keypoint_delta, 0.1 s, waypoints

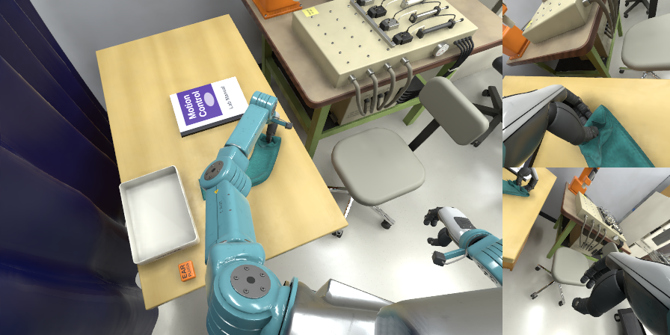R 441 728 179, 0 100 0, 19 0 98, 31, tips 15 24 124, 21 70 125, 4 70 125. L 40 849 555, -9 95 -30, -28 -31 -91, 13, tips 15 -31 124, 21 -60 125, 4 -57 125. Base. Camera 1616, -3 89 45, 100 3 0

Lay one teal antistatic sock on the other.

R500501501501499504499499495t500500501i500499500 L499502498503502508499497493t500495500i500503501m500505500 B500500500
